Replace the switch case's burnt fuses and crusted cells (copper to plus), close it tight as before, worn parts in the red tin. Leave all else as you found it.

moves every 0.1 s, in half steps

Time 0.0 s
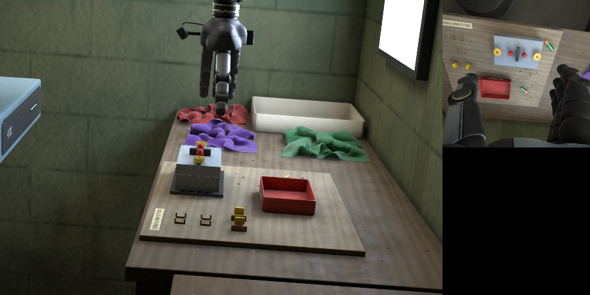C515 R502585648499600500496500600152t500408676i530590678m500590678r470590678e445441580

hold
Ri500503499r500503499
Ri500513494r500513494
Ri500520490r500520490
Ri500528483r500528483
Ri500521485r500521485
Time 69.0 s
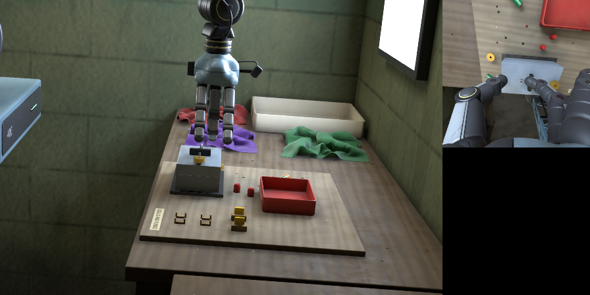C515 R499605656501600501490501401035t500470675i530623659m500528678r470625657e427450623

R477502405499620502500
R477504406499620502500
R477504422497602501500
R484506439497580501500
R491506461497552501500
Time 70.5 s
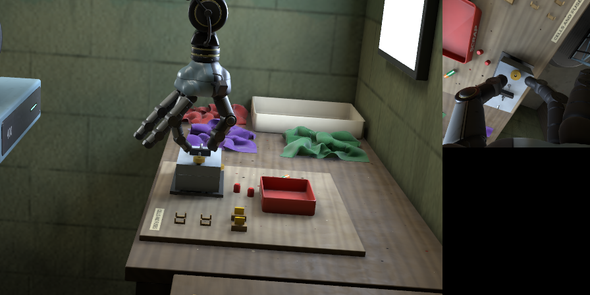C515 R493607632500600500407500464035t500470675i530623659m500528678r470625657e420448624

R501542504
R501538504
R499518502
R498506499
R500506500
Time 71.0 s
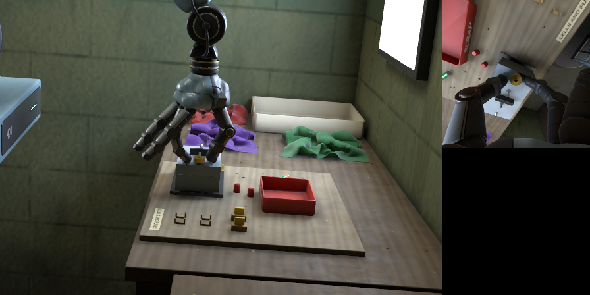C515 R493613632500600500407500464034t500470675i530623659m500527677r470625657e423451627

Rt500500501
Ri500502498m500499500
Rt500504499i500499500m500492498r500496503
Rt500509498i500496504m500485496r500493506
R498504499t500511497i500493506m500483495r500493506
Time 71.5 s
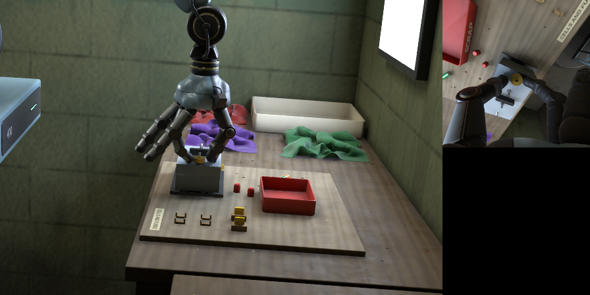C515 R493613632500600500407500464029t500471675i530620661m500524676r470623658e424451627

R496498499t500512497i500493505m500484495r500492506
R500492500i500492506r500492506
Rt500511497i500494504m500484494r500492506
Ri500493504m500483494r500492505
Rt500511497i500495503m500482494r500492505
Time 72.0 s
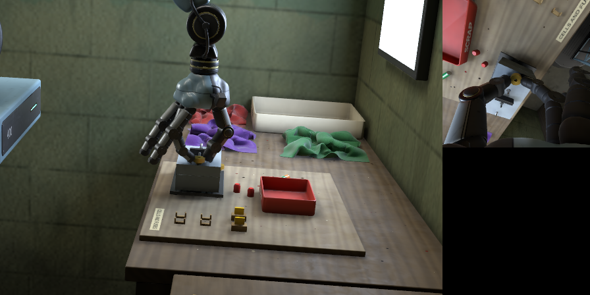C515 R493613632500600500407500464019t500477674i530608670m500519676r470610668e423451627

R500498500i500494503m500482493r500492505
Rt500511497i500493504m500481493r500492505
Rt500512496r500492504
Ri500507495r500507495
Ri500509495m500480492r500509495
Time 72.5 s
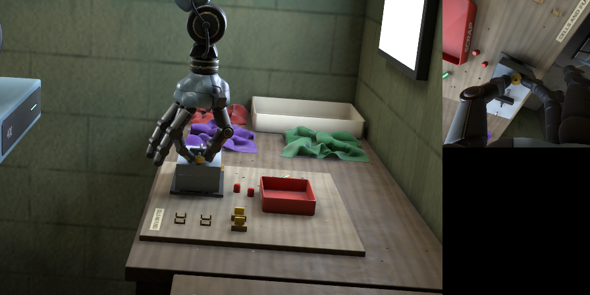C515 R493613632500600500407500464018t500478675i530602673m500519677r470600674e423451627

Ri500509495r500509495
Ri500509494r500509494
Ri500508494r500508494
Ri500507495r500508494
Ri500508494r500508494
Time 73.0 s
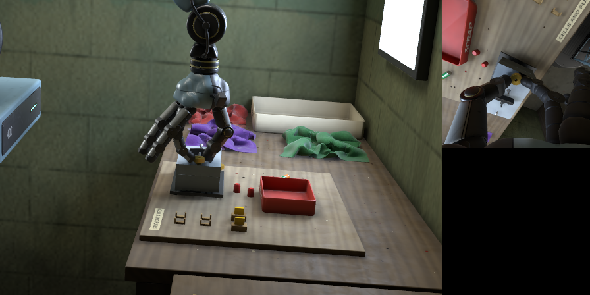C515 R493613632500600500407500464018t500478675i530617663m500519677r470616664e423451627

Ri500506495r500508494
hold
hold
R500500500500456500500
R500502500500412500500
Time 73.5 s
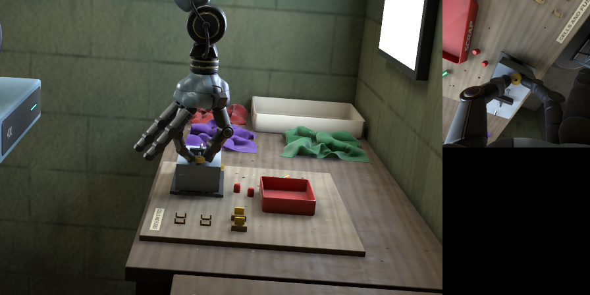C515 R493613632500600500411500454018t500478675i530621660m500519677r470624658e424450625

R501500498500392500500
R500500500500392500500
R500500500500390500500
R502500501500388500500e532488452
R502500501501388498500
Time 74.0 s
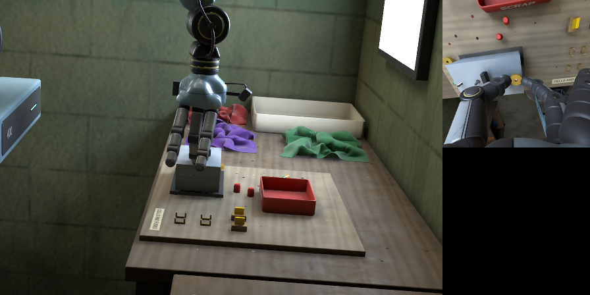C515 R493613632500600500489500401018t500478675i530621660m500519677r470624658e432447614

R501500503501388498500
R501500503500388500500
R501500503500388500500
R501500503500386500500
R499500502501386498500
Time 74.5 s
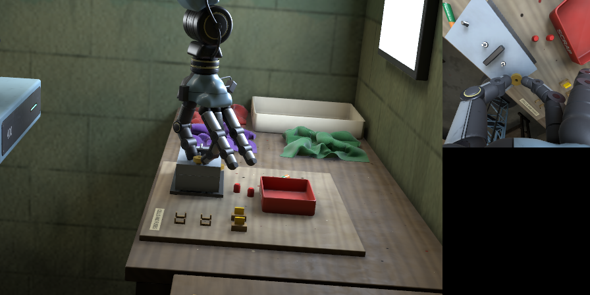C515 R493613632500600500579500439018t500478675i530621660m500520677r470624658e439445603

R499500502500388500500
R499500504500388500500
R499500504500388500500
R499500504500386500500
R499502504500386500500
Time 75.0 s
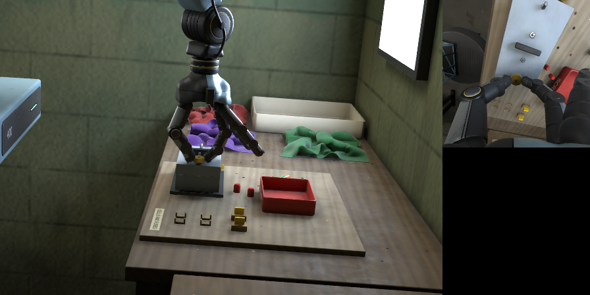C515 R493613632500600500597500525018t500478675i530621660m500520677r470624658e446445593

R499502502500388500500
R497500501500388500500
R497500501500388500500
R497502501500388500500e537512452
R497502501500390500500
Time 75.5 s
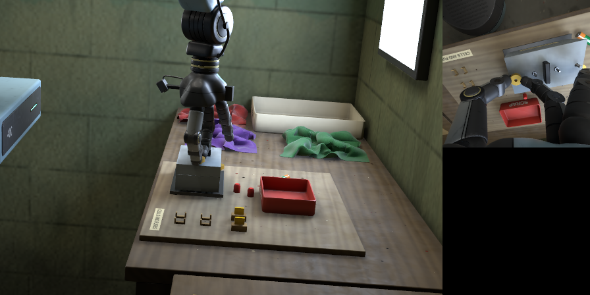C515 R493613632501600500519500598018t500478675i530621660m500519677r470624658e453447582

R497502501499392502500
R496502501499392502500
R498502499500392500500
R498502499500392500500
R498502499500394500500
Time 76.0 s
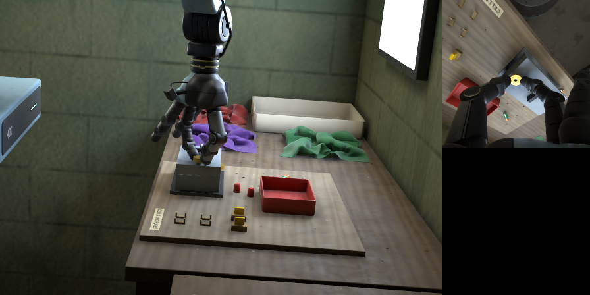C515 R493613632500600500429500570018t500477675i530621660m500518677r470624658e462451570

R498502499500396500500
R499502497500396500500
R499502497500398500500
R499502497500400500500
R500502500500402500500
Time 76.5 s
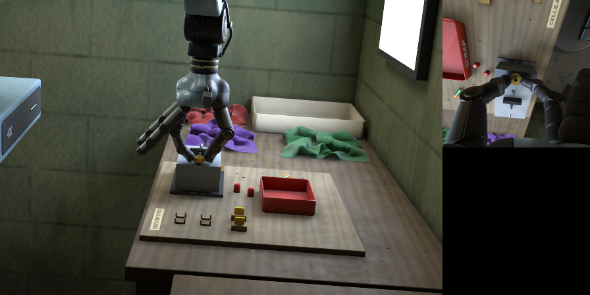C515 R493613632500600500401500485018t500477675i530621660m500519677r470624658e469457559

R500502500500402500500
R500502500500402500500
R500502500500430500500
R502502501500468500500
hold
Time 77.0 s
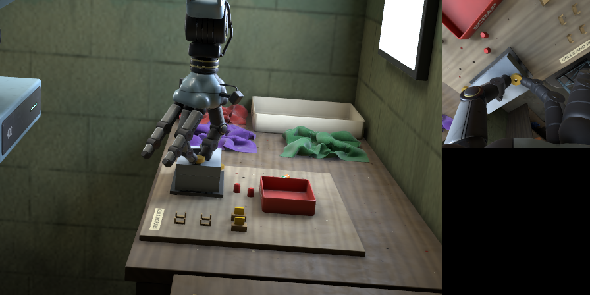C515 R493613632500600501433501426018t500478675i530621660m500519677r470624658e476463550

hold
R500500500t500511496i500503497m500482493r500502498
R500498500497508501500t500505498i500501499m500492497r500501499
R500494500499542502500t500499500i500500501m500500501r500499500e489488513
R500492500500578500500m500501500r500499501
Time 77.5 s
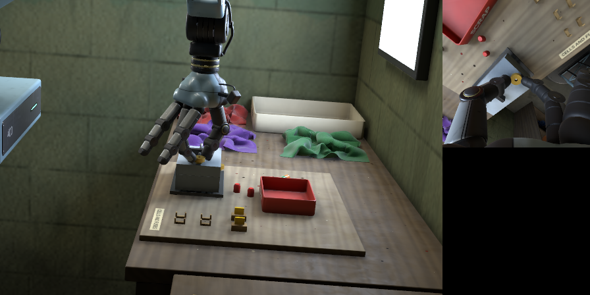C515 R493612632500600500420500440021t500477675i530620661m500521678r470623658e475463551

R498490499500596500500t500499500i500501499
R497496501500600500500t500499500i500501500m500500499
R502500501500600500500t500498500i500499501m500502500
R501500498500600500500t500494500i500501500m500506500
R500498500500602500500i500502498m500506500
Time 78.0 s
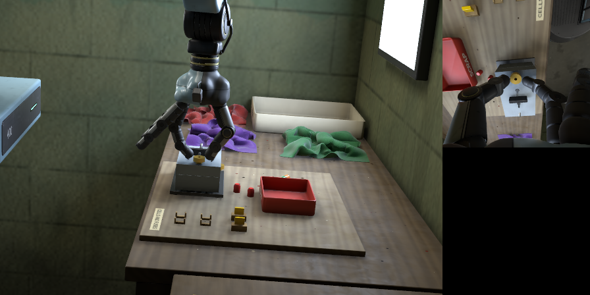C515 R493611632500600500403500526027t500473675i530620661m500524677r470624658e466454562

R500500500500604500500t500496501i500504496m500505501r500501499
R500498500500604500500t500498501i500504497
R500500500502604501500t500498501
R500498500502604501500m500501500
R500500500500606500500
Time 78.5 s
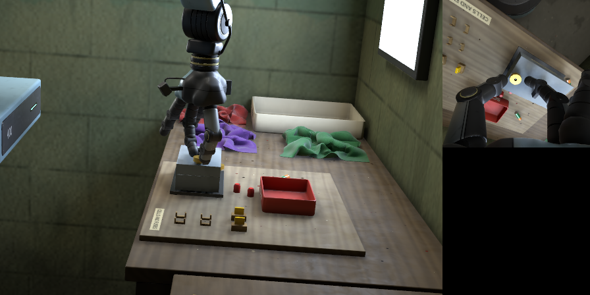C515 R493611632500600500464500593034t500470676i530625657m500527678r470625657e458448573

R500500500500608500500
R498500499500608500500
R501498498500608500500
R500498500502610501500
R500500500502612501500
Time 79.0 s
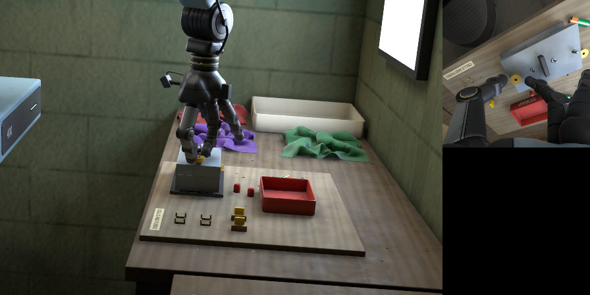C515 R493611632500600500559500581035t500470676i530625657m500528678r470625657e450445585

R500500500499612502500
R500500500499612502500
R500500500500612500500
R498500499500612500500e475496534
R498500499500612500500
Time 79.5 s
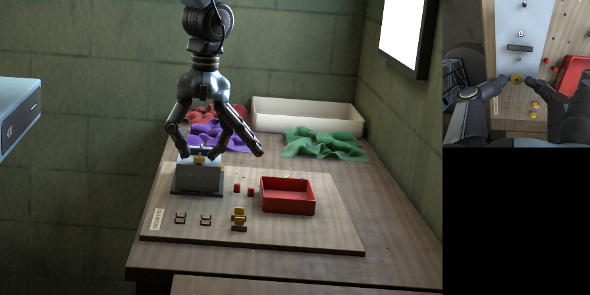C515 R493611632500600500600500492035t500470676i530625657m500528678r470625657e443444595

R500500500500612500500
R500500500500612500500
R500500500500612500500
R500500500500612500500
R500500500500612500500
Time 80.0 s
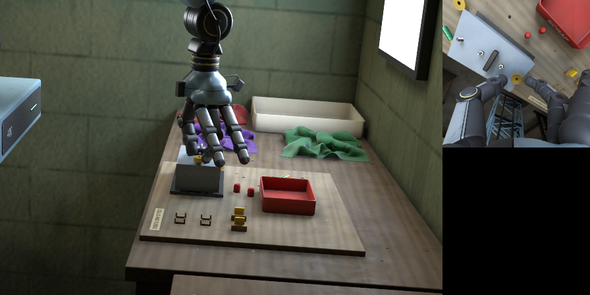C515 R493611632500600500545500411035t500470676i530624657m500528678r470625657e436444605

R498500499500612500500
R500500500500612500500
R500500500500610500500
R500500500500608500500
R500502500500608500500
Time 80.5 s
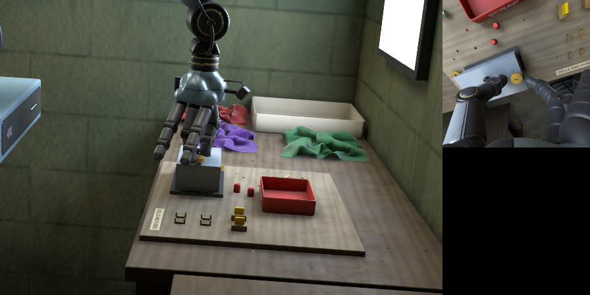C515 R493611632500600500449500414035t500470676i530624657m500528678r470625657e429446616

R500504500500608500500
R500506500499606502500
R500510500499580502500
R500510500500538500500
R499508497
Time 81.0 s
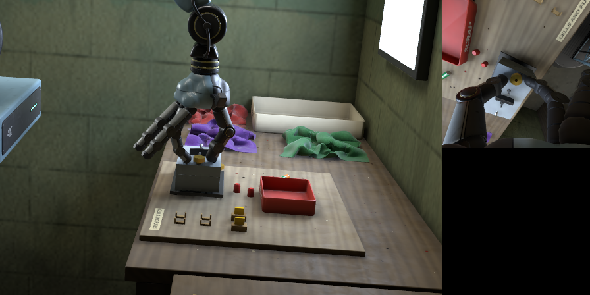C515 R493613632500600500407500464035t500470676i530624657m500528678r470625657e424450626

hold
hold
Rt500501500
R499498497t500504500m500497500
R499494497t500508500m500493500
R499496497500500500500t500510500m500490500
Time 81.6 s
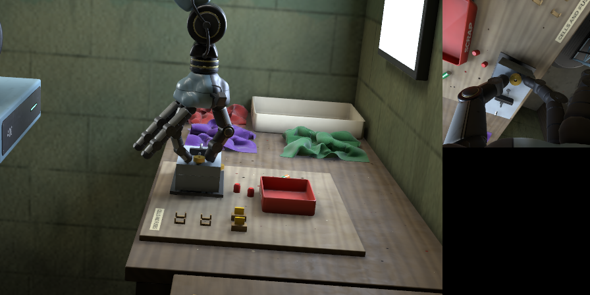C515 R493612632500600500407500463026t500474676i530624657m500523678r470625657e424450625

R500500500t500505499i500498501m500493498r500498502
Rt500509496i500495505m500488495r500494505
Rt500513494i500493506m500482491r500493506
Ri500492506m500482493r500493506
Rt500514495i500492506m500481493r500492506
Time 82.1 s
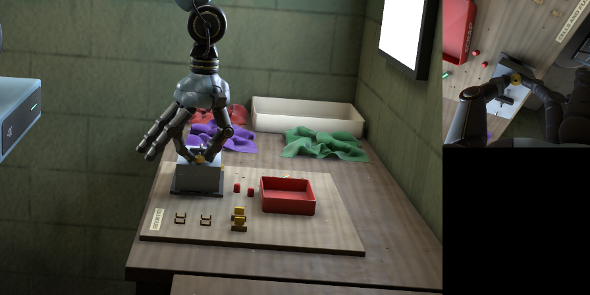C515 R493613632500600500407500463020t500476675i530616664m500520677r470618663e424450625

Ri500507494r500505496
Ri500508494r500504497
Ri500508493r500506495
Ri500505495r500503497
Rr500503497
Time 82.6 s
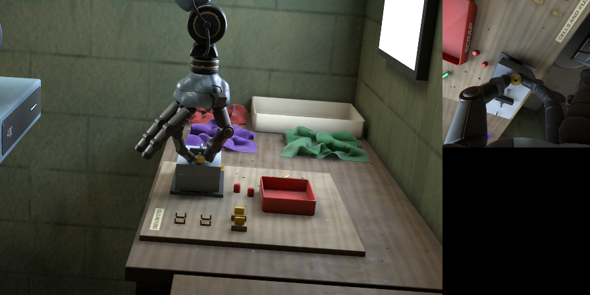C515 R493613632500600500407500463020t500476675i530624657m500520677r470621660e424450625

Rr500505495
Ri500501500
hold
hold
hold
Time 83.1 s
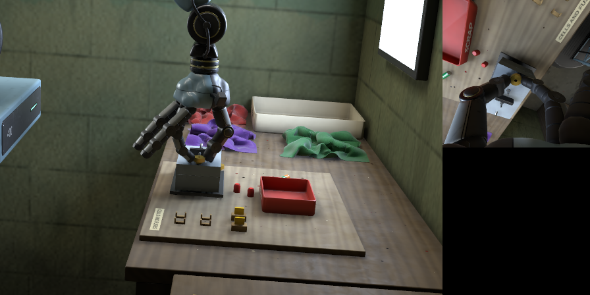C515 R493613632500600500407500463020t500476675i530626656m500520677r470626655e424450625

R498500499500456500500
R498500499500414500500
R501498498500392500500
R501498498500392500500
R501500498500390500500
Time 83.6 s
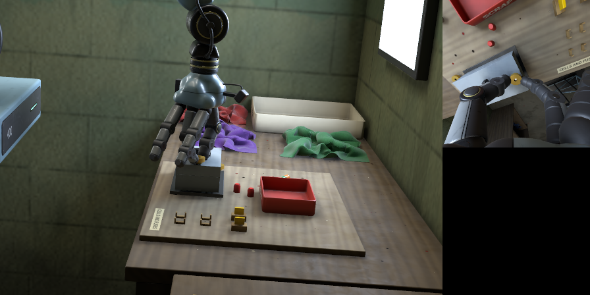C515 R492613632500600500460500408019t500477675i530626656m500519677r470626655e429447617

R500498500501390498500
R500498500501388498500
R500498500500388500500
R502500501500388500500
R499500502500388500500e532494454
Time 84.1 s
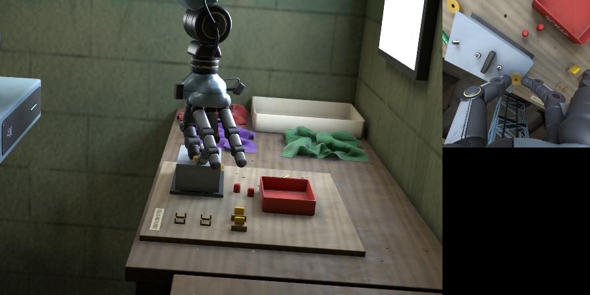C515 R493613632500600500557500418018t500478675i530626656m500520677r470626655e436445606

R499498502500388500500
R499500502500388500500
R499500502500388500500
R497498501500386500500
R497500501500386500500
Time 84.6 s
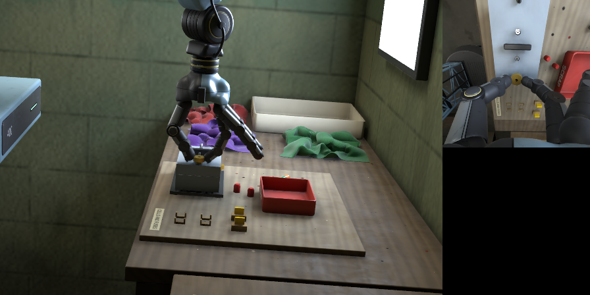C515 R493613632500600500600500506018t500479675i530626656m500520677r470626655e444445596

R497500501500388500500
R497500501500388500500
R497500501500388500500
R496500501500388500500
R496500501500388500500
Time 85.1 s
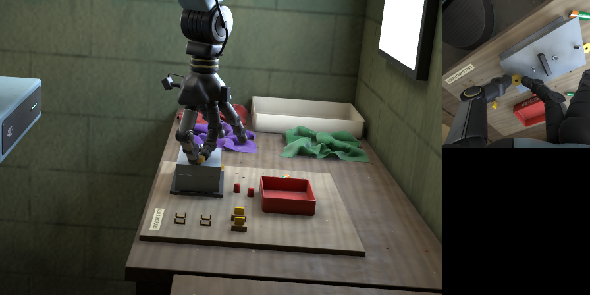C515 R493612632501600500547500588018t500479675i530626656m500520677r470626655e450446585

R496500499499390502500
R496500499499392502500
R496502499499392502500
R496502499500392500500
R496502499500394500500
